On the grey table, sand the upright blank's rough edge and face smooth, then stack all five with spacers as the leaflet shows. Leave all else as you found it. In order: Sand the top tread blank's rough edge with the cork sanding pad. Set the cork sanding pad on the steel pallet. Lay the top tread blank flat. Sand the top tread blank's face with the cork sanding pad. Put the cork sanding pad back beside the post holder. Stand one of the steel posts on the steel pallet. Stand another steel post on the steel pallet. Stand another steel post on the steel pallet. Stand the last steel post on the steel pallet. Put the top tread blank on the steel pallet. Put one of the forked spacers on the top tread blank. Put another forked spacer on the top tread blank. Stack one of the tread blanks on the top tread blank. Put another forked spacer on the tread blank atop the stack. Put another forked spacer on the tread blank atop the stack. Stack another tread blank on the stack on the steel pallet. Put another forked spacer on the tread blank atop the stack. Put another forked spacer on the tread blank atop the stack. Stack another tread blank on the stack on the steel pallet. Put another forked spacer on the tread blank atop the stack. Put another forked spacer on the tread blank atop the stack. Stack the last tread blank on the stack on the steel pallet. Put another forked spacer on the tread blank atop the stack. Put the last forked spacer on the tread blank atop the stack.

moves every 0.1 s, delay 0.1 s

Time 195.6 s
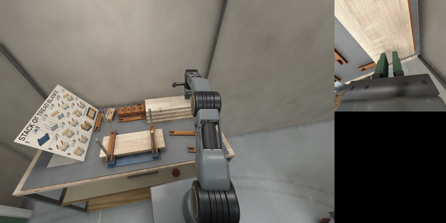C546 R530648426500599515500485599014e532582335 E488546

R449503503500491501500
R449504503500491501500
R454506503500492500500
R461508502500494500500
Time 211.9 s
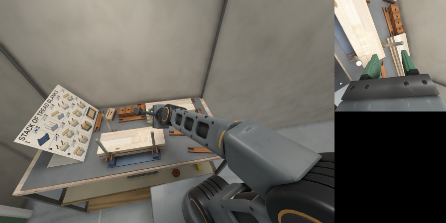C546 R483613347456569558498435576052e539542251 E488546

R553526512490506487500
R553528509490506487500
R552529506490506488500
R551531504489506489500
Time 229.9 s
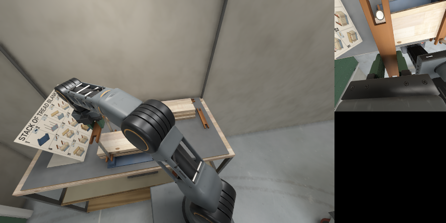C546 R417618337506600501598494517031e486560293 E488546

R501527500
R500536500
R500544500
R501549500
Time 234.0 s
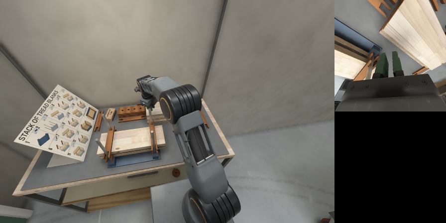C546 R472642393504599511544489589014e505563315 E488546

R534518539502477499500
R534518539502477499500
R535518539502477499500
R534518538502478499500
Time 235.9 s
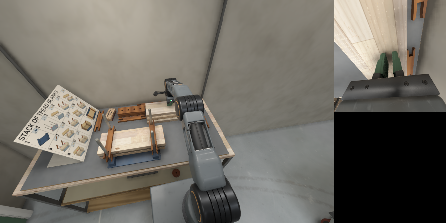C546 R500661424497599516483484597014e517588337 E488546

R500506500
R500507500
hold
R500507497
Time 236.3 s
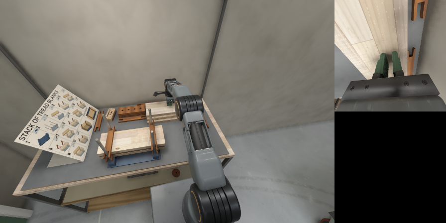C546 R500662425497599516483484597014e517588337 E488546

R501506491
R503506482
R505506474
R505506472
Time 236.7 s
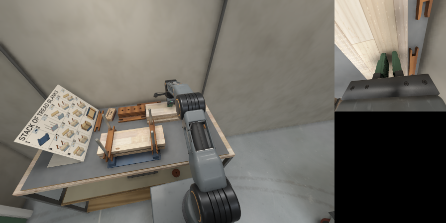C546 R501661420497599517483483597013e517584335 E488546

R504507476
R502507484
hold
hold
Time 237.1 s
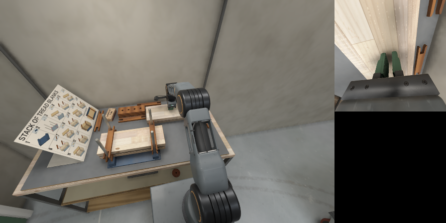C546 R502662413497598517483483597012e518575330 E488546

hold
R501506497
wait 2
R500496499
R501491497500500500540
R501487496506500501540
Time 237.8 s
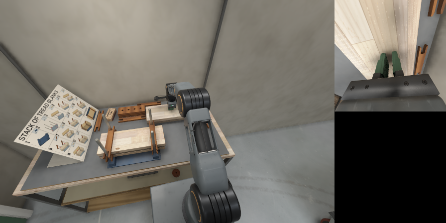C546 R502661412497599516483484597014e518575330 E488546

R502489492512500502500
R503490488518500504500
R504492484523500505500
R504493481525500505500
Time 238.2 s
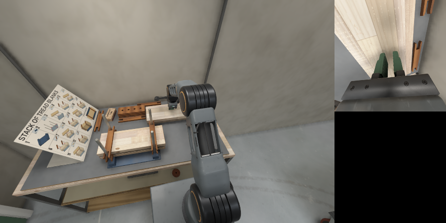C546 R503657409494595532484468593021e520565323 E488546

R504493480526500505500
R504493480526500505500
R505494479526500505500
R505498479525501505500
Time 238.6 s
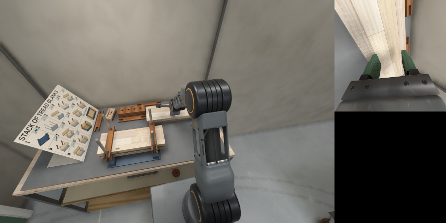C546 R505654401488576564488435575054e522555312 E488546

R504502480524501504500
R504508482522500504500
R503513483521500503500
R502519485521500503500
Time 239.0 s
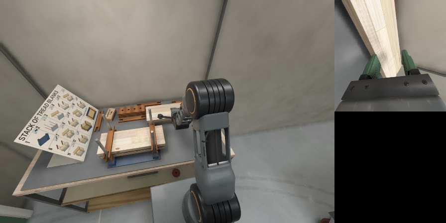C546 R507654392484549586493413548054e522555311 E488546

R501523487521500503500
R500524490522500503500
R500522492523500503500
R499516499518500502500
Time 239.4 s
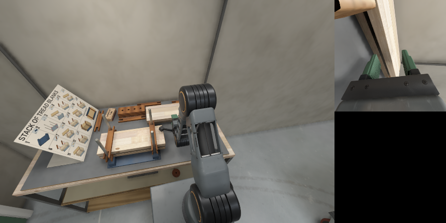C546 R508662386483519597497402519054e518569326 E488546

R498508507511500501500
hold
hold
hold
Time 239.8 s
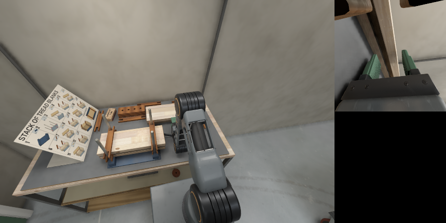C546 R507666387483501598499400501054e516582334 E488546

R500501501
hold
hold
hold
R500499505500500501500
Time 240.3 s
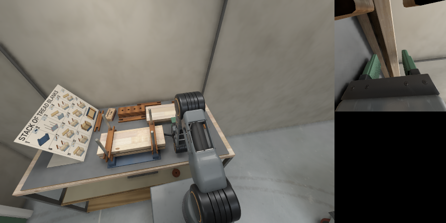C546 R507667387483501598499400501054e516582334 E488546

R500498511
R499498516
R498498518501500500500
R498498517
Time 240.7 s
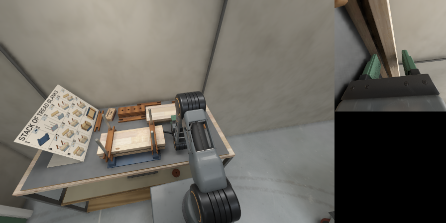C546 R507666392483501598500400501054e517582334 E488546

R499498513501500501500
R500498507
hold
R500500500
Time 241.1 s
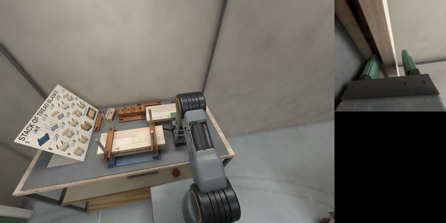C546 R506665397483500598501400500054e518582334 E488546

R500500500500500500460
R500500500500500500460
R500500500500500500460
hold
R500500500500500500460
R500500500500500500460
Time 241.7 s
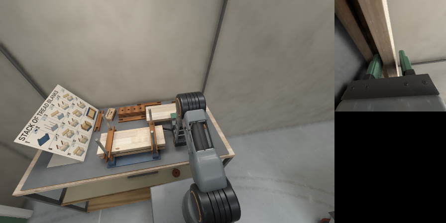C546 R506665397483500598501400500038e518582334 E488546

R500500500500500500467
hold
hold
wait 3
R500493500
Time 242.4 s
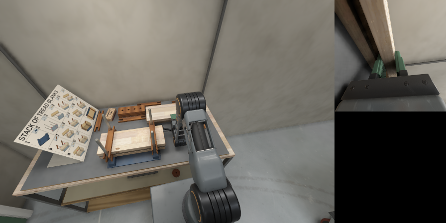C546 R506665397483500598500400500024e518582334 E488546

R499484499
R497467498
R495453496
R491445493
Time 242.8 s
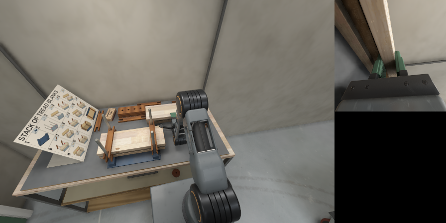C546 R506659396483502598500400502024e518576330 E488546

R488444490
R483445487
R481446485
R479448482
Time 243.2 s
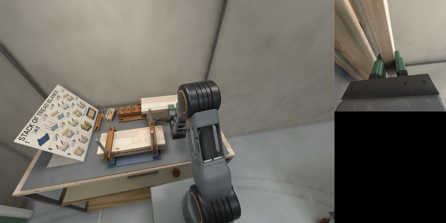C546 R501637392483502599500400502024e518557313 E488546

R477450480
R474453477
R472456474
R469461470
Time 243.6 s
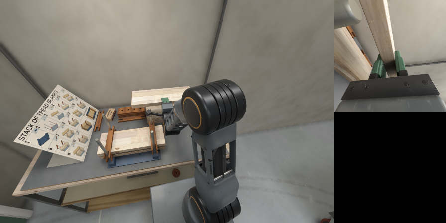C546 R491617383483502599500400502024e519545292 E488546

R467468467
R465478463502499500500
R463488460
R463498458
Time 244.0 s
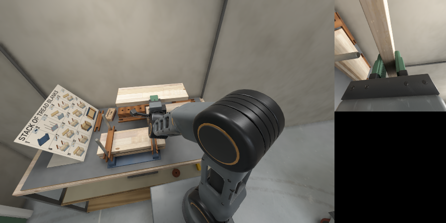C546 R478604369484501599501400502024e522541276 E488546

R463505457
R464509457
R464511458
R466511460
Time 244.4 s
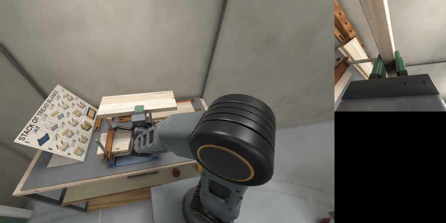C546 R462605351484501599501400502024e519541273 E488546

R469510463
R479510475
R490511489
R497507498
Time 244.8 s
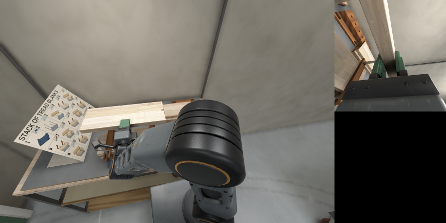C546 R450610336483501599501400502024e509543272 E488546

R499502500502500500500
hold
hold
R501498500
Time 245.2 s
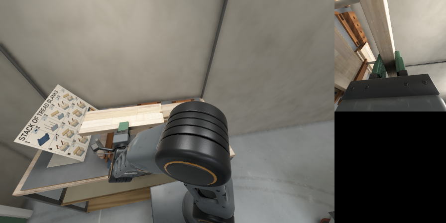C546 R449613335483501598500400501024e506544273 E488546

R501498500502500501500
hold
R500499500502500500500
hold
R501502499502500500500
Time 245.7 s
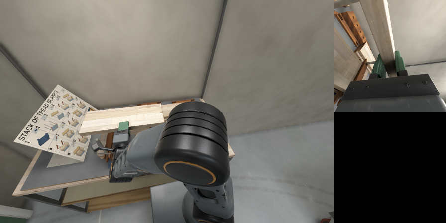C546 R449613335483500599500400500024e506544273 E488546

R502506499
R501510499502499500500
R501513500
R501517500502500500500
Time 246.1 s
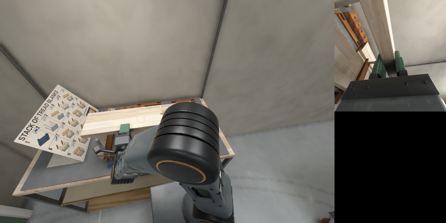C546 R450616335482499598500400500024e504545273 E488546

R501522500
R500530499
R500537500
R500540500501500499500
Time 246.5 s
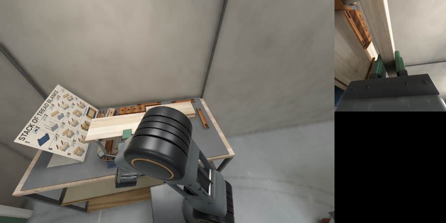C546 R450628335482499598500400499024e494550276 E488546

R501540500
R501534499
R501527500
R501518500500500500500
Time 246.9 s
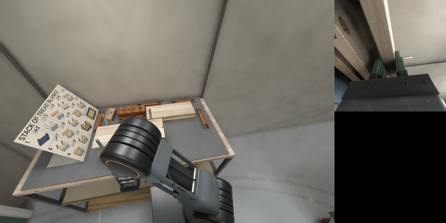C546 R450644335482499598499400499024e479561280 E488546

R501511500
hold
hold
R500499500500500499500
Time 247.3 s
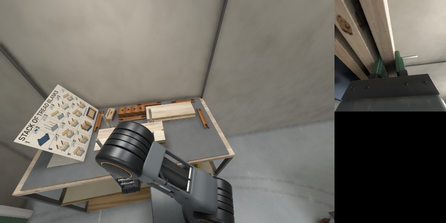C546 R450648335482500598500400500024e475566281 E488546

hold
hold
R500500500500500499510
R500500500500500499504
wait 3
